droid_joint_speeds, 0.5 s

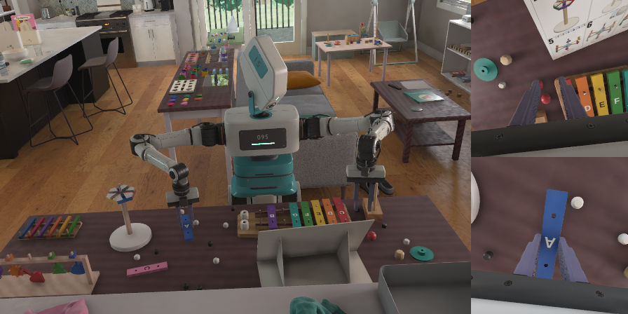R joints 97 78 -102 123 -92 85 -148, 360 -343 795, 1 0 -100, -22 97 0, 32. L joints 117 55 -107 86 105 -96 21, 495 349 934, 0 0 -100, -16 -99 0, 37. Torso joints 249. Base. Camera 1806 -52 1830, -89 -4 -45, -1 100 -7

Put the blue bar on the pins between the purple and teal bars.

[0.25, -0.54, 0.06, 0.17, 0.30, 0.09, 0.81, 1.00, 0.00, 0.00, 0.00, 0.00, 0.00, 0.00, 0.00, 0.71, -0.001, 0.000, 0.000, 0.000]
